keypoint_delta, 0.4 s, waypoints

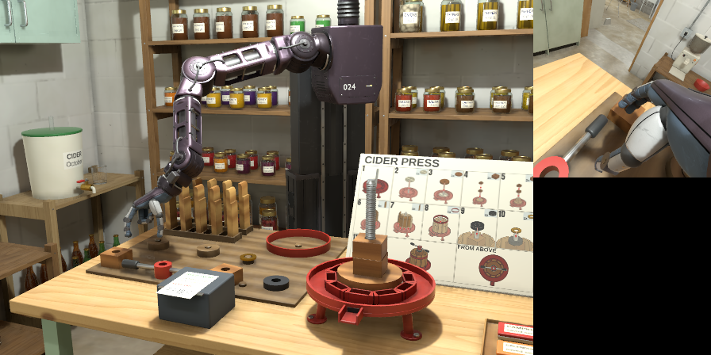R -308 428 1339, -6 94 -34, -98 0 19, 68, tips 13 -1 104, 20 79 106, 5 80 105, -8 34 55, -18 33 50. Base. Camera 526, 0 22 98, 100 2 0

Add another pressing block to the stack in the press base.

R438529536477501488488500524t500501500i500500500m500500500r500500500l501500499 B500500500
